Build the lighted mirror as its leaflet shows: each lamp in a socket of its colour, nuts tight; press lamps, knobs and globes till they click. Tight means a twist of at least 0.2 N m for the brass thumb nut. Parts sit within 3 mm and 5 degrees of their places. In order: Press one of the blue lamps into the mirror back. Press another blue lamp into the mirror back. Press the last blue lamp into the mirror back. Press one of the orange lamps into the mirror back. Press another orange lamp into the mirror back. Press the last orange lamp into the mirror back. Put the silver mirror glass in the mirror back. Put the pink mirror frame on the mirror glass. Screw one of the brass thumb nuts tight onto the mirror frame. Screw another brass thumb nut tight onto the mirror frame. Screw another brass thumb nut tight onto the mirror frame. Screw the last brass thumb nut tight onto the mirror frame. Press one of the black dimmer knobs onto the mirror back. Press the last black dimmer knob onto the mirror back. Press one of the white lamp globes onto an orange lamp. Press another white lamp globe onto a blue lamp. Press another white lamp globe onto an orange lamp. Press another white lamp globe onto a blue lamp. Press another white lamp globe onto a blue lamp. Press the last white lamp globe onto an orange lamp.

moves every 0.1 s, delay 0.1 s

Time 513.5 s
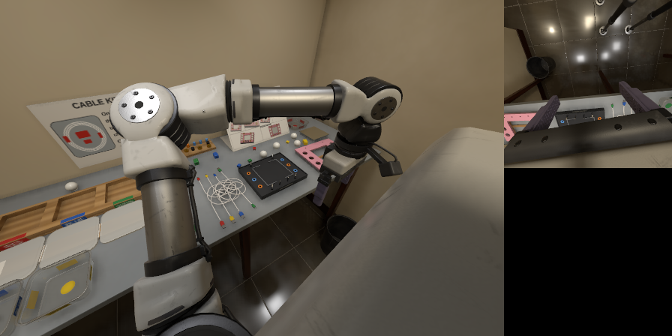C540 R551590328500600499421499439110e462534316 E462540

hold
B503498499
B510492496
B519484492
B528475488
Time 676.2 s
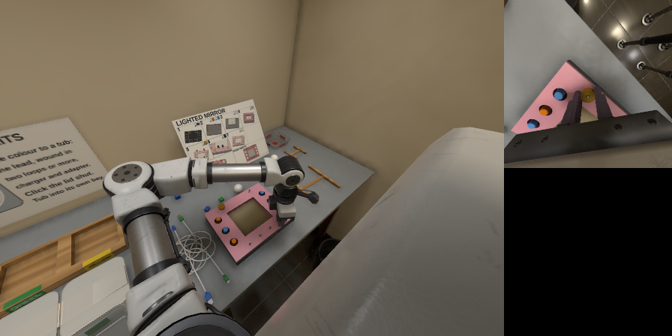C540 R524638338500600500496500400023e436573318 E462540

R500500500500563500500
R500500500501563501500
R500500500501562501500e500508501
R501500500500562500500
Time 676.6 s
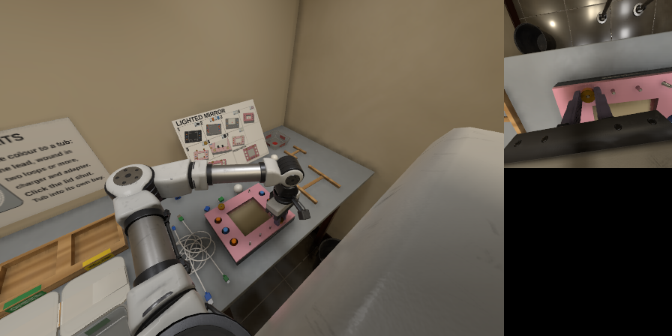C540 R524638338500600500419500441023e436575319 E462540

R501500500500563500500
R500500500500563501500
R500500500500563501500
R500500500500560501500
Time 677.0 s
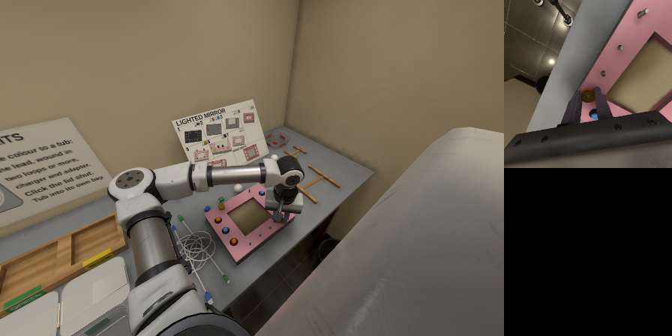C540 R524638338500600500403500526023e436578319 E462540

R500500500500550501500
R500500500500536500514
R500500500501516500509
R500500500501497500500
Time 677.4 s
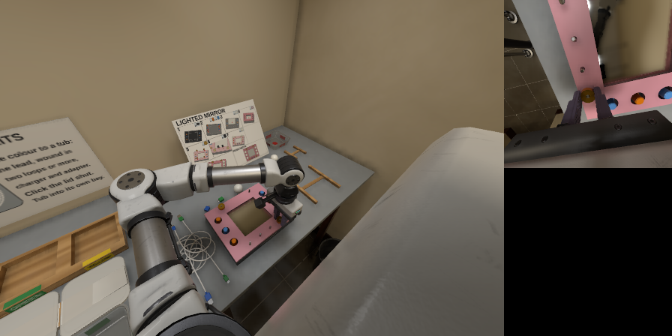C540 R524638338500600500444501583023e436579319 E462540

R500500500500472500500
R500500500500451500500e502501501
R500500500500440500500
R500500500500439500500
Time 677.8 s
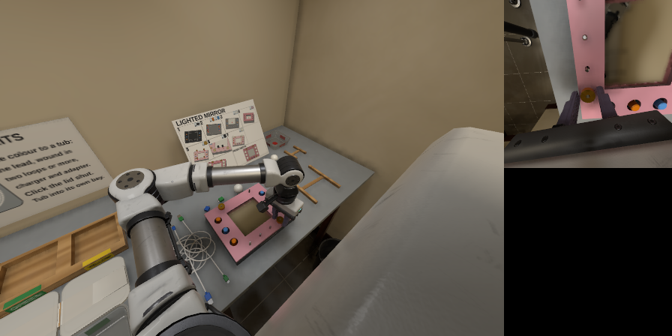C540 R524638338500600500420500560032e436579319 E462540

R500500500500439500500
R500500500500439499500
R500500500500439499500
R500500500500439499500
